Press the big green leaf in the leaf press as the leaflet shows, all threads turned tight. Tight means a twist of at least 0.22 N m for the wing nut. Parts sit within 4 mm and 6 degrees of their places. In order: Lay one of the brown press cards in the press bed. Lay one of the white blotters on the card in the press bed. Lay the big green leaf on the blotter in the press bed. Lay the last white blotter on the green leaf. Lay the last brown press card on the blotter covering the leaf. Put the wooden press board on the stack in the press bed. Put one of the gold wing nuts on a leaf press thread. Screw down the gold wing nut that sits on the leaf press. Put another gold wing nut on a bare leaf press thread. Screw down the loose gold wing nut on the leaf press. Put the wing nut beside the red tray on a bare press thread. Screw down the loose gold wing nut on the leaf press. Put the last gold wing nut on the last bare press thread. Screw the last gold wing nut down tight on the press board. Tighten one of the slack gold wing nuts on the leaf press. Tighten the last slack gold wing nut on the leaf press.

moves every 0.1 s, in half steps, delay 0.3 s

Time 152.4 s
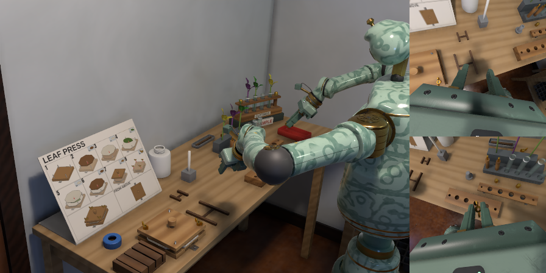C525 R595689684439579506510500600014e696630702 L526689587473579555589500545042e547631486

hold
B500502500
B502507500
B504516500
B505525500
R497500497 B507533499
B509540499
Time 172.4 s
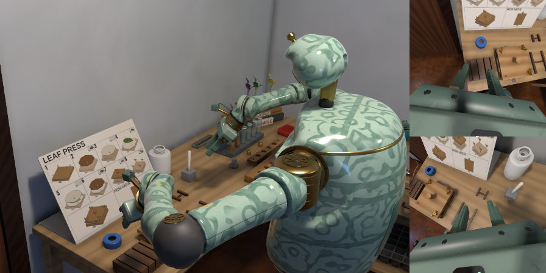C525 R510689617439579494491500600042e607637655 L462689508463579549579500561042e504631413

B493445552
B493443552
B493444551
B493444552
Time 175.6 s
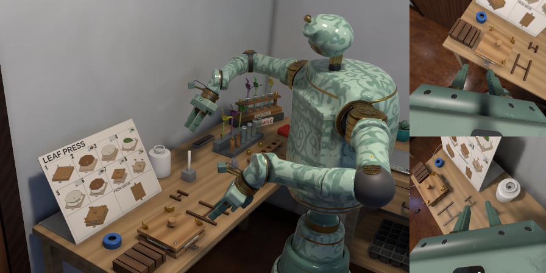C525 R494677646449581472461507592034e556632726 L514689522442579519532500595042e599631465

R524502598496548486500
R526504599494550486500
R526504599493550488500
R525502596495548488500
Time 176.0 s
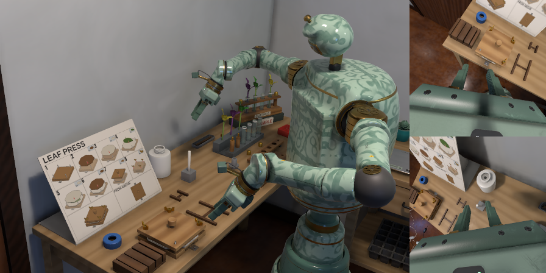C525 R498675665450585486496513599034e567629732 L514689522442579519532500595042e599631465

R526504597496548486500
R528504599494550486500
R526504597494548486500
R527502595496548486500
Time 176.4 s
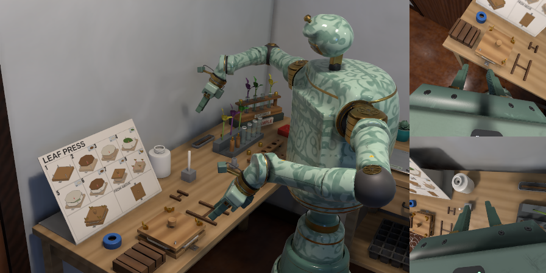C525 R503676686456590500533517593034e580627736 L514689522442579519532500595042e599631465

R528502593496548486500e536502506
R529504596496550486500e536504504
R527504595495548488500e529498502
R528502593495546488500
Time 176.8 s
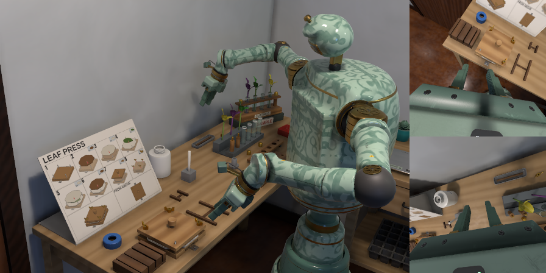C525 R509676706467594510565515574034e590625737 L514689522442579519532500595042e599631465

R529500594494548486500
R529502594494550486500
R528502593496548486500
R529502589495546488500
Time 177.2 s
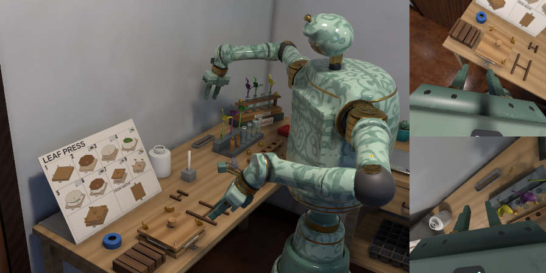C525 R515677727480597515588511546034e596624738 L514689522442579519532500595042e599631465

R530502592495548488500
R528502591496550486500
R527502587496548486500
R523502579497542489500
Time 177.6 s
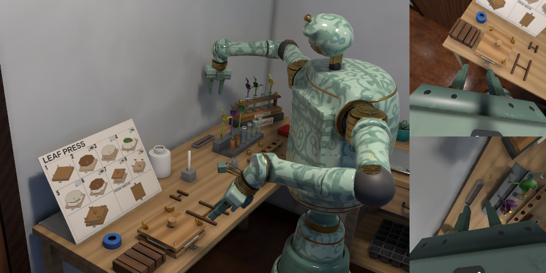C525 R521678746495599514599503511034e596623737 L514689522442579519532500595042e599631465

R518500559498532491500
R513500541498522493500
R507500521499510498500
hold
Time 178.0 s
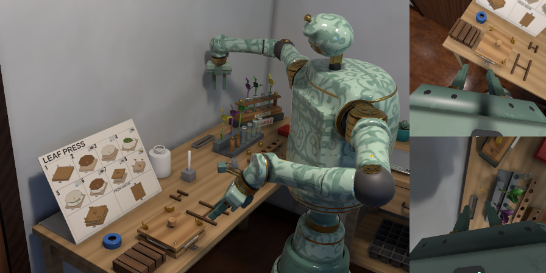C525 R526678763508599510598494480034e591623737 L514689522442579519532500595042e599631465

R500498500502500501500
hold
hold
hold
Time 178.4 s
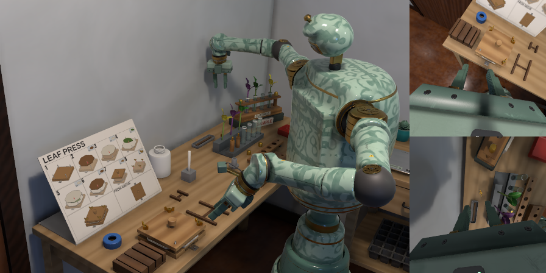C525 R526678766510599509597493475034e590623737 L514689522442579519532500595042e599631465

hold
R502512499
R502528499
R502554499e502512501
R503576497
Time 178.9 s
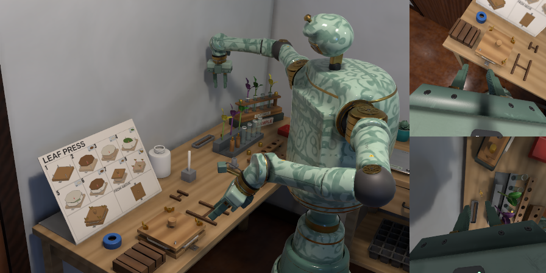C525 R527679766510599510597493475034e590623737 L514689522442579519532500595042e599631465

R504588495
R504588495
R504584495
R504578495
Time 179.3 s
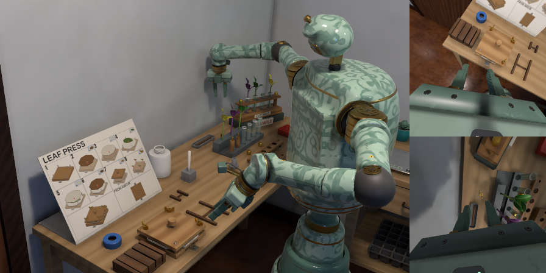C525 R527694765510599510597493475034e589625737 L514689522442579519532500595042e599631465

R506568493
R507560490
R506556487
R506552487
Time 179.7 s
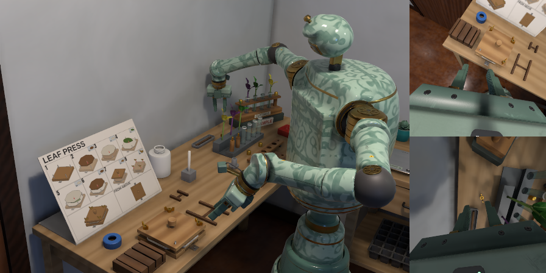C525 R528713764510599510597493475034e585627737 L514689522442579519532500595042e599631465

R505538491
R504524495
R501510498
hold
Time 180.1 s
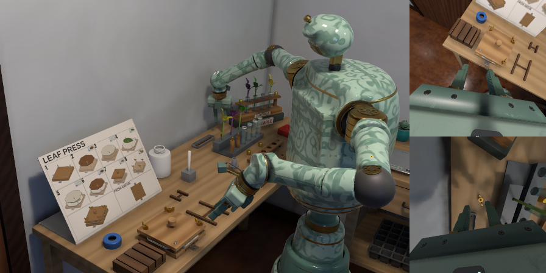C525 R529722761510599510597493475034e582629736 L514689522442579519532500595042e599631464

hold
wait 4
R504508501
R508520502
R510536501
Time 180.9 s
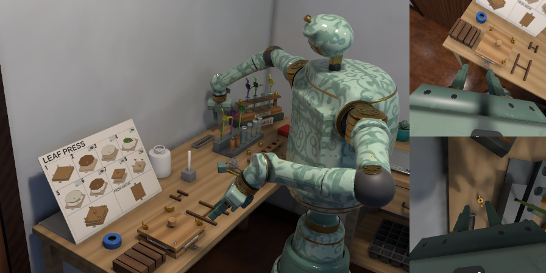C525 R529724761510599510597493475034e582630736 L514689522442579519532500595042e599631465

R512546501
R512548503
R508540502
R504528501
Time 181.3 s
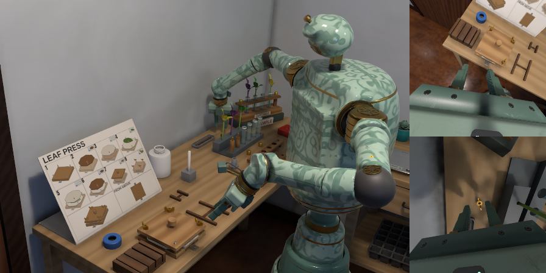C525 R531731762510599510597493475034e579632735 L514689522442579519532500595042e599631465

R502518499
hold
R500502500
hold
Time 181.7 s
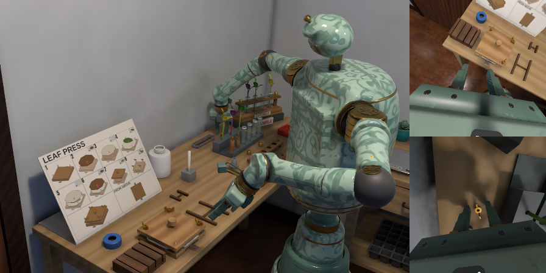C525 R532738762510599510597493475034e576634734 L514689522442579519532500595042e599631465

R500500500500498500466
hold
hold
hold
hold
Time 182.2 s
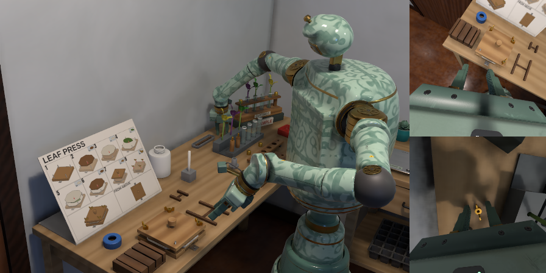C525 R532738762510599510597493476014e576635734 L514689522442579519532500595042e599631465

hold
R500488500
R500476500
R496458499
R492440500
R487424501
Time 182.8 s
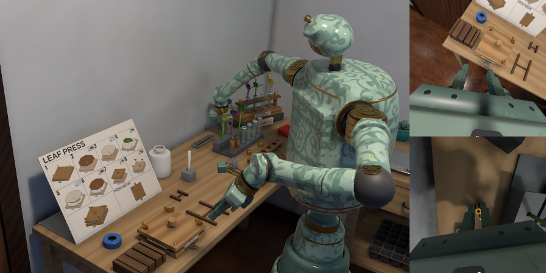C525 R532736762510599510597493476014e577633735 L514689522442579519532500595042e599631465

R486414506
R488406511
R492402514e529486506
R495396511e530490504
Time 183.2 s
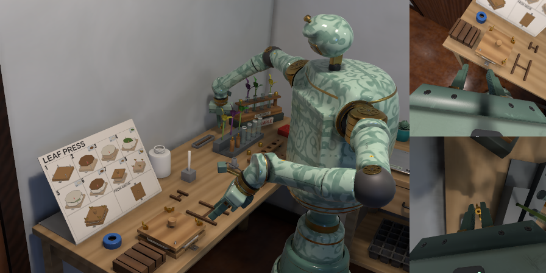C525 R530723762509599510597493476014e583628736 L514689522442579519532500595042e599631465

R498392506
R499390502
R499396496500498500500
R493412479501490502500
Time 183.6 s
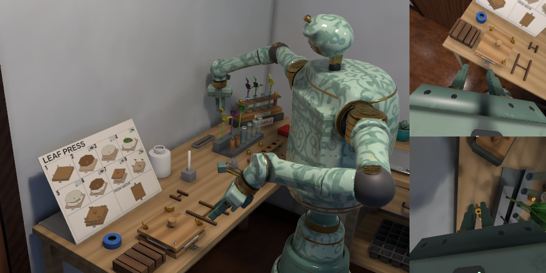C525 R528701764509599510597494476014e590625737 L514689522442579519532500595042e599631465

R487434459503478505500
R479464434504466507500
R472486415506456510500
R469496406505450512500e516508501
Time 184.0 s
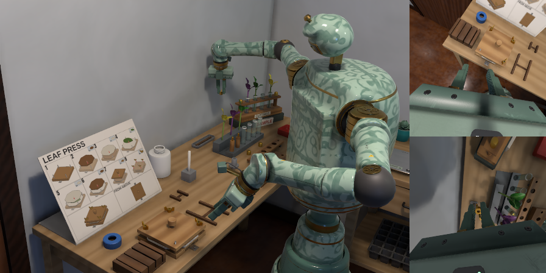C525 R527681762507599512598495481014e594623737 L514689522442579519532500595042e599631465

R469498404504448514500
R467498403504448514500
R467498403504448514500
R466498399504446514500
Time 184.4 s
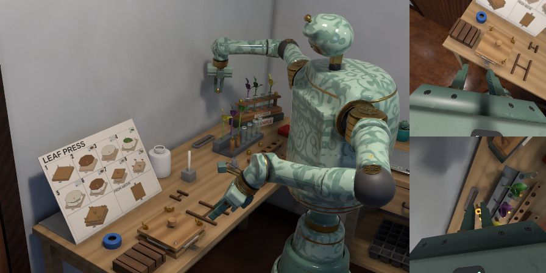C525 R521677744494598516599503514014e597623737 L514689522442579519532500595042e599631465

R468496399506448514500
R470496402506450514500
R468496399504448514500
R468496399504448514500
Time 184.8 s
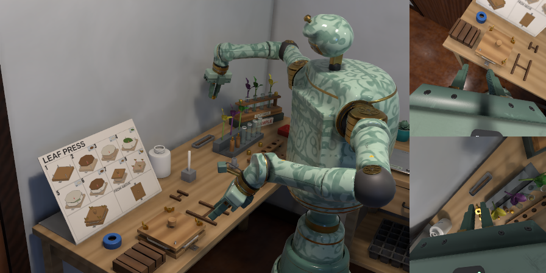C525 R515677723478596515586511551014e595624737 L514689522442579519532500595042e599631465

R470496400506448514500
R470496400506448514500
R470496400507448512500
R471496398504448514500
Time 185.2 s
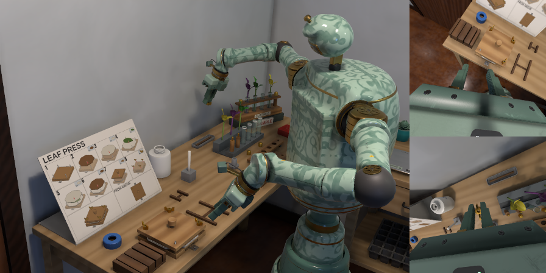C525 R508676702464593509559516579014e587625737 L514689522442579519532500595042e599631465

R473496399504448514500
R472496401506450514500
R473494399506450514500
R473494397504448514500e435506473
